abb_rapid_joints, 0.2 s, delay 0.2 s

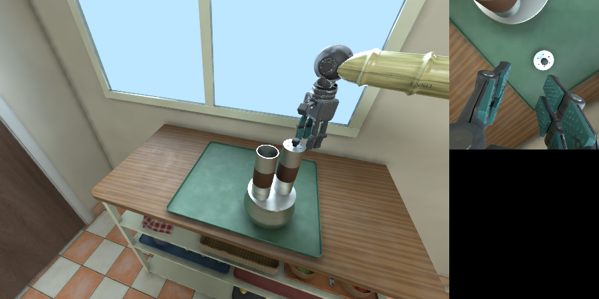R joints 120 46 73 109 111 88 -56, 683 -175 240, 0 0 -100, 91 42 0, 44. Torso joints 591. Base. Camera 135 12 602, 77 12 -62, 16 -99 0
MoveAbsJ [120.1,45.9,72.6,108.8,111.2,88.3,-55.6], vmax, fine, tool0;
g_MoveTo 43.9;
Set_torso [591.0];
Set_base [0.0,0.0,0.0];

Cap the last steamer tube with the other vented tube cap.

MoveAbsJ [113.7,42.2,69.1,106.0,105.4,81.0,-55.7], vmax, fine, tool0;
Set_base [0.1,0.0,0.0];
